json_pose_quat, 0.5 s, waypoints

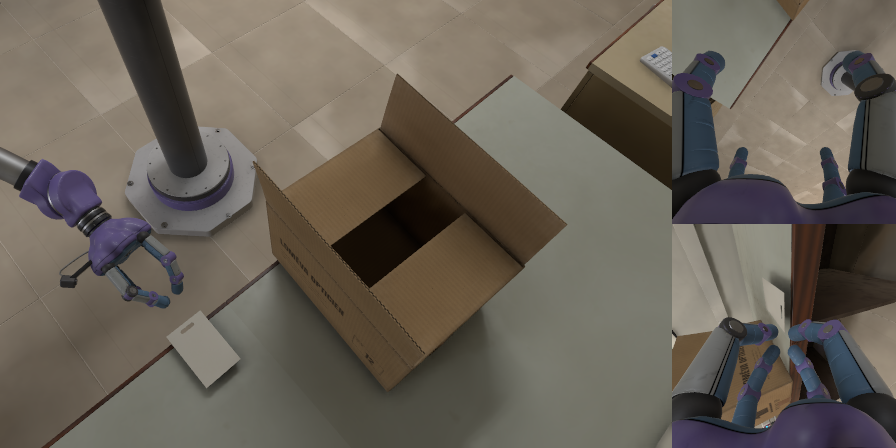R 506 -615 49, 89 -23 -40, -6 80 -60, 28, tips 0 -25 178, 22 0 177, 0 22 177, -22 0 177. L 737 -4 485, 0 0 -100, -45 -89 0, 195, tips 0 110 179, 110 0 179, 0 -110 179, -110 0 179. Camera 880 -791 971, -14 45 -88, 91 41 7
{"right": {"position": [0.506, -0.615, 0.049], "rotation": [0.485, -0.189, 0.815, -0.254], "gripper": 0.028, "thumb": [0.000, -0.025, 0.178], "index": [0.022, 0.000, 0.177], "middle": [0.000, 0.022, 0.177], "ring": [-0.022, 0.000, 0.177]}, "left": {"position": [0.737, -0.004, 0.485], "rotation": [0.000, 0.972, -0.234, 0.000], "gripper": 0.195, "thumb": [0.000, 0.110, 0.179], "index": [0.110, 0.000, 0.179], "middle": [0.000, -0.110, 0.179], "ring": [-0.110, 0.000, 0.179]}}

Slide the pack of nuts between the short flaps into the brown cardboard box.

{"right": {"position": [0.506, -0.629, 0.030], "rotation": [0.476, -0.164, 0.804, -0.315], "gripper": 0.034, "thumb": [0.000, -0.028, 0.179], "index": [0.027, 0.000, 0.179], "middle": [0.000, 0.027, 0.179], "ring": [-0.027, 0.000, 0.179]}}
